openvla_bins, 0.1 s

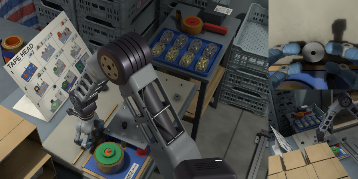R -175 195 1385, 0 69 72, 46 -64 61, 37, tips 19 -27 131, 18 26 130, -18 27 130, -18 -27 130. Base. Camera 1169, 0 -69 -72

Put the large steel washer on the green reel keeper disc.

128 130 130 128 128 128 77 128 128 128 128 128 128 128 128 128 128 128 128 128 128 128
